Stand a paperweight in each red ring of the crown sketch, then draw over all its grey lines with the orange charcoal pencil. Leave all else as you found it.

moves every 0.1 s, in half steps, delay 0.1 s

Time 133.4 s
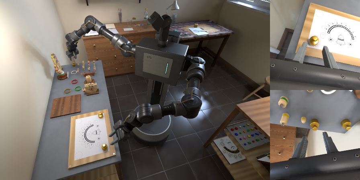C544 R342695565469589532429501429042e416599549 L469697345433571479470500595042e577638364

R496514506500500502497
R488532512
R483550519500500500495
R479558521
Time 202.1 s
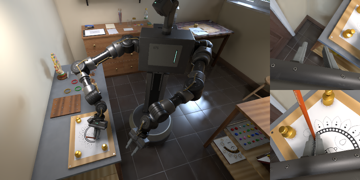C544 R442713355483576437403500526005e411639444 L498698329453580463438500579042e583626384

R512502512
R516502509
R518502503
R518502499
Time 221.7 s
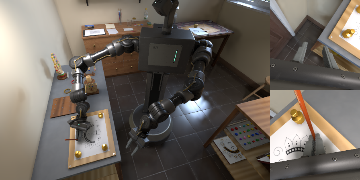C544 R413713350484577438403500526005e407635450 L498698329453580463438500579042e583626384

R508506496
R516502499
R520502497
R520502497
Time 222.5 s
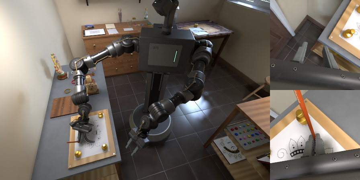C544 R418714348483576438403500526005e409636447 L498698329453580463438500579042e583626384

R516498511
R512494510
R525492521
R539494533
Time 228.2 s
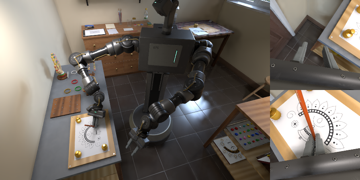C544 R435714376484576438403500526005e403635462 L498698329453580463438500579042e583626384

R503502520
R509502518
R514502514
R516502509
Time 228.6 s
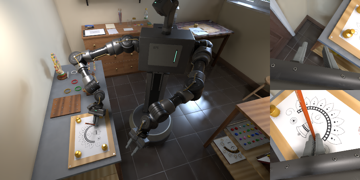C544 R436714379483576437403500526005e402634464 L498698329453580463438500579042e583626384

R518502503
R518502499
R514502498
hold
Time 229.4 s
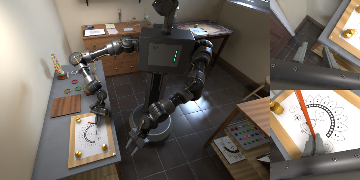C544 R439712379484576438403500526005e403635463 L498698329453580463438500579042e583626384

R495418524502504494500
R486414547506510486500
R480416569509514478500
R477422583509516474500
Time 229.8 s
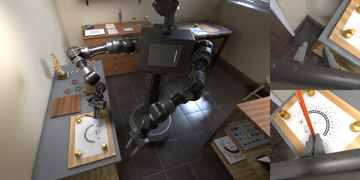C544 R437694387487579441405508531005e399623469 L498698329453580463438500579042e583626384

R477428591509518472500
R475436597511518472500
R473446601511518472500
R472460607513518472500
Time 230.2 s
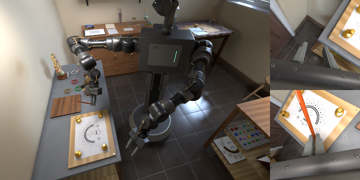C544 R432682406496585447413522543005e398612490 L498698329453580463438500579042e583626384

R470472613513518474500
R468484615513520474500e532462631
R470494615513520476500e540466625
R470498615513518476500e548472620
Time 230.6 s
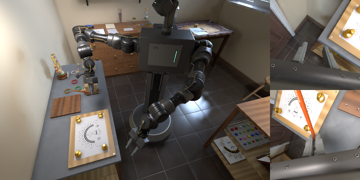C544 R426678428504589455424532556005e403604516 L498698329453580463438500579042e583626384

R470500615513518476500e554470612
R468500615513518476500e557472602
R468500615513518476500e559472590
R468500615515518477500e555472574
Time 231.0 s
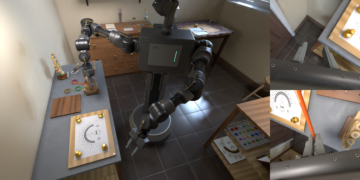C544 R420678448513591460436538567005e411600533 L498698329453580463438500579042e583626384

R468502617517520477500e552470564
R470502615517520479500e546472547
R470502613517520479500
R468500613519518481500
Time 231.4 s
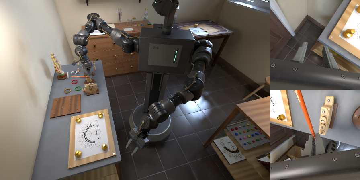C544 R414678471522592468451539578005e422595546 L498698329453580463438500579042e583626384

R468500615519518481500
R470500615519518481500
R470502615519520481500
R470510615519520479500
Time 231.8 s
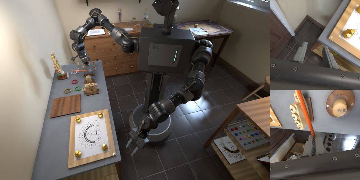C544 R407678496532592477469533589005e428586550 L498698329453580463438500579042e583626384

R468518613519518481500
R468528611516514485500
R468538607512510490500
R469548603
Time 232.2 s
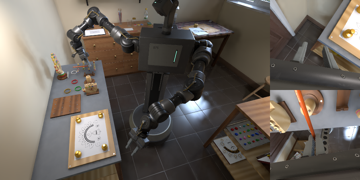C544 R402682515539590482481527594005e426584547 L498698329453580463438500579042e583626384

R471556597
R473560591
R475560579
R480550561
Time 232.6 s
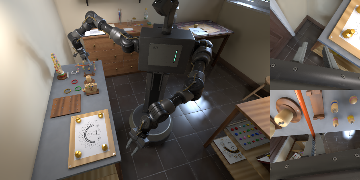C544 R396693534541590482484527595005e421590544 L498698329453580463438500579042e583626384

R485536541
R495518520
R498506508
hold
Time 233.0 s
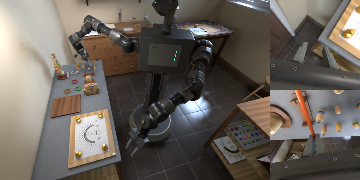C544 R394699542540590482483526595005e418597542 L498698329453580463438500579042e583626384

hold
hold
R512512490
R523524479
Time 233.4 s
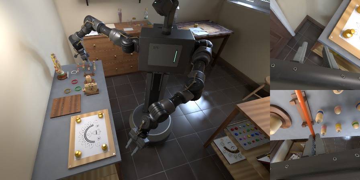C544 R394700541540590483483526595005e418597542 L498698329453580463438500579042e583626384

R535532469
R539536465
R537538465
R531538469
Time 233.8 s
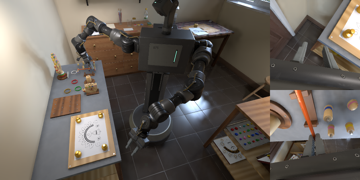C544 R401707535540590483483526595005e421601547 L498698329453580463438500579042e583626384

R521536479
R510534488
R502530494
R500526498
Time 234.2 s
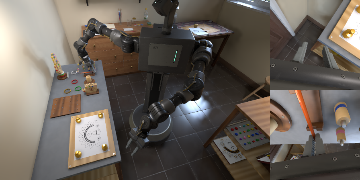C544 R404713532540590483483526595005e422604548 L498698329453580463438500579042e583626384

hold
R502508500500500500515
hold
hold
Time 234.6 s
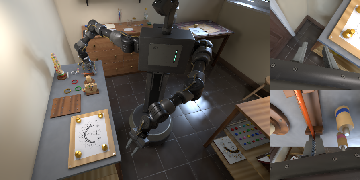C544 R404716532540590483483526595019e421607547 L498698329453580463438500579042e583626384

hold
hold
R500498500
hold
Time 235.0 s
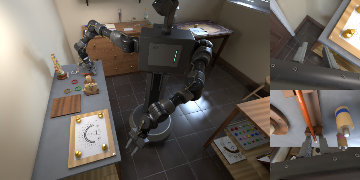C544 R404716532540590483483526595020e421607547 L498698329453580463438500579042e583626384

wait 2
R500484504
R498466510500500500506
R498446514
R497436518500500500517
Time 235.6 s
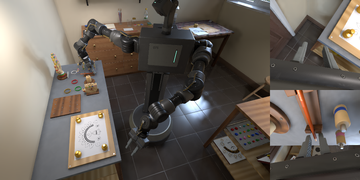C544 R404712533540590483483526595026e422603548 L498698329453580463438500579042e583626384

R495424522
R493418526500500500505
R493428522
R497448516
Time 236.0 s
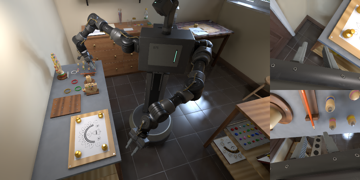C544 R403699537540590483483526595045e424594548 L498698329453580463438500579042e583626384

R498474508
hold
hold
R500500500
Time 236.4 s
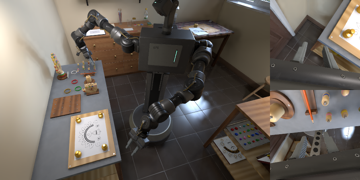C544 R402692539540590483483526595045e425589548 L498698329453580463438500579042e583626384

hold
hold
hold
hold
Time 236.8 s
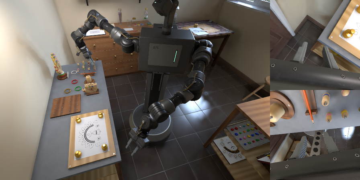C544 R402692539540590483483526595045e425589548 L498698329453580463438500579042e583626384

hold
hold
hold
hold
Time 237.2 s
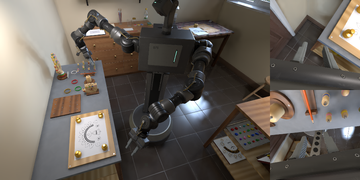C544 R402692539540590483483526595045e425589548 L498698329453580463438500579042e583626384

done
